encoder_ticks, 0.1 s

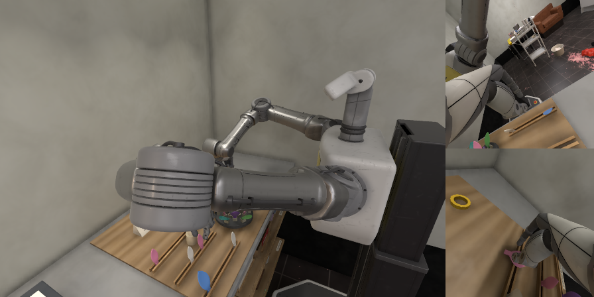R joints 92 44 -96 110 91 -108 171, 588 -193 66, -9 -5 -99, 1 -100 5, 10, tips 16 32 134, 17 69 135, 7 48 80, -11 44 71. L joints 109 82 -119 107 -46 105 32, 385 350 202, -15 0 -99, 99 0 -15, 7, tips 16 -34 134, 16 -67 136, 7 -47 80, -11 -44 71. Torso joints 628. Base. Camera 101 726 641, 44 -81 -38, -88 -47 -3
3098,2545,956,3294,3086,821,3989,10,16,32,134,17,69,135,7,48,80,-11,44,71,3293,2982,690,3261,1521,3241,2416,7,16,-34,134,16,-67,136,7,-47,80,-11,-44,71,628,0,0,2048

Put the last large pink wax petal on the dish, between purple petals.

3107,2526,901,3285,3081,873,3996,10,16,32,134,16,69,135,7,47,80,-11,44,71,3292,2981,690,3261,1520,3239,2415,7,16,-34,135,17,-68,136,6,-47,80,-11,-44,71,629,0,0,2048
